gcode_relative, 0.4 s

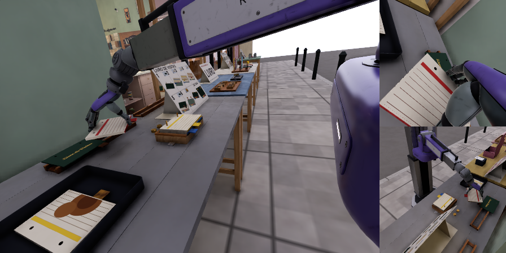R 751 26 905, 12 -11 -99, 68 73 0, 93, tips 16 -18 118, 22 111 115, 4 111 121, -12 110 118, -28 100 99. Base. Camera 176 306 1107, 57 -73 -39, -81 -57 -12

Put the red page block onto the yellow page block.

G91 G1 X-53.1 Y-89.3 Z0.4 A0.6 B0.2 C-13.2 S93.1
M100 (thumb) -1.6 -1.5 -0.1
M100 (index) -0.7 1.0 -0.1
